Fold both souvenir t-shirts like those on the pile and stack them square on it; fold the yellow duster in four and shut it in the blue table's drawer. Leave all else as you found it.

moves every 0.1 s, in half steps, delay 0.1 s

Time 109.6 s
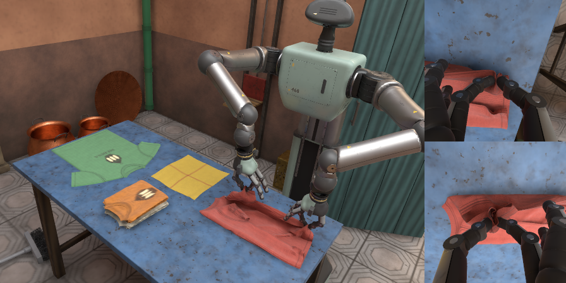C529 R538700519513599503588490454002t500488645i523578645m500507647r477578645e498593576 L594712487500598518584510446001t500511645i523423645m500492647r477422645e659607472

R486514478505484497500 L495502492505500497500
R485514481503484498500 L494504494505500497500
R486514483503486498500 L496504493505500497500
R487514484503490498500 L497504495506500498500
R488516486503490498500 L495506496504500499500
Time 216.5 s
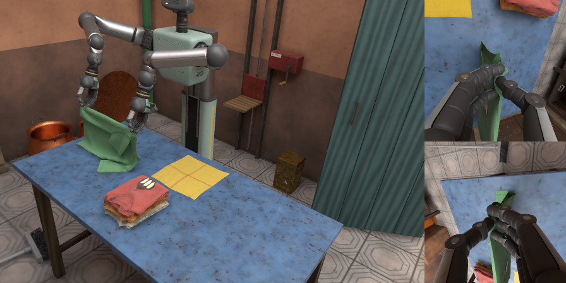C529 R341679649477593471558537573000t500489645i523497645m500506649r477498645e327592735 L416677587477593471442463428001t500510645i523505644m500491648r477500645e503592601

R511518517 L513516516502500499500
R511516517502500499500e501502497 L512514514503500498500
R510514515502500499500 L510514512
R508508509502500499500 L508510509
hold
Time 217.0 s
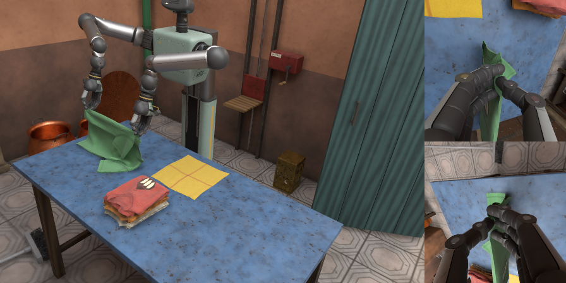C529 R344684653478594473558535573000t500489645i523497645m500506649r477498645e327593735 L419682591478594473441465427001t500510645i523505644m500491648r477500645e504595600

L502498503
hold
hold
hold
hold
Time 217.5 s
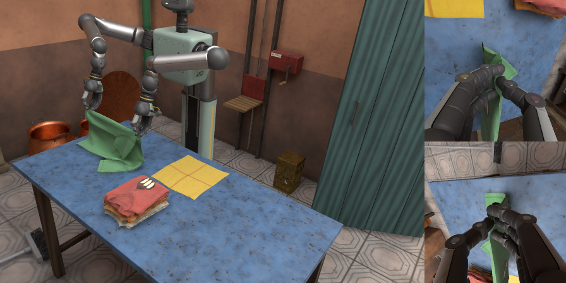C529 R344684653479594473558534574000t500489645i523497645m500506649r477498645e327593735 L420682592478594473441465427001t500510645i523505644m500491648r477500645e505595600

R500498500 L500498500
hold
hold
hold
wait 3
R504502507 L504502507
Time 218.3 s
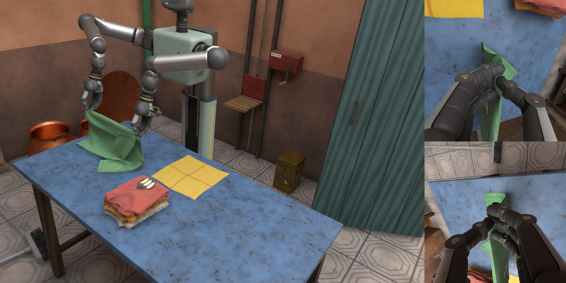C529 R344684653479594473558534574000t500489645i523497645m500506649r477498645e327593734 L419682591478594473441465427001t500510645i523505644m500491648r477500645e505595600

R508508512 L508506512502500499500
R510512515502500499500 L510510512
R510512515 L512512514501500497500
R513514516502500499500 L514514517
R514516517503500498500 L514516517502500499500e500502500
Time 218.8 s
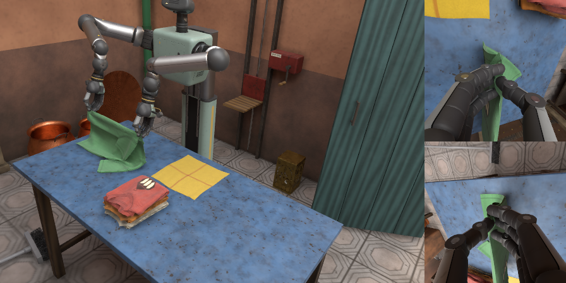C529 R346687655479594474559533574000t500489645i523497645m500506649r477498645e326595735 L422685594480594474441467426001t500510645i523505644m500491648r477500645e505596600

R515518519 L516516518503500498500
R516518521502500499500 L516518521
R516520521502500499500 L516520521502498499500
R517522522503500498500 L517520522503500498500
R517522522 L517522522503500498500
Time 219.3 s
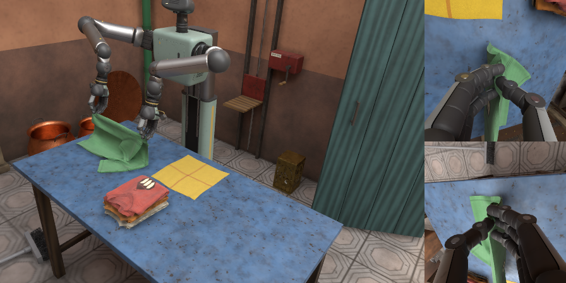C529 R351693660481595476559531575000t500489645i523497645m500506649r477498645e326597735 L426691599481595476441469426001t500510645i523505644m500491648r477500645e506597599

R517522522502500496500 L519524521
R518522524 L520522523502500499500
R518524524502502499500 L518522524503500498500
R518526524503502498500 L518524524503500498500
R518526524503500498500e498512497 L520526523503500498500
